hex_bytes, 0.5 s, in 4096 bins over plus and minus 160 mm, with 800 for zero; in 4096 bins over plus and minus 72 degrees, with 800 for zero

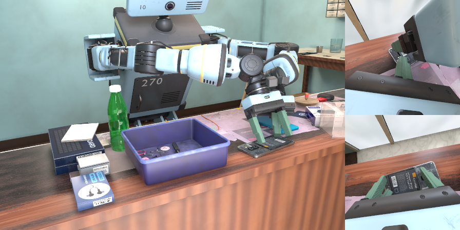R 274 329 778, 25 83 -49, -89 0 -45, 92. L 302 343 836, -15 60 -78, -98 2 20, 0. Camera 366, -1 31 95, 100 4 0

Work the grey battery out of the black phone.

7C47FB88F8008008002A3800800800800800800FF6
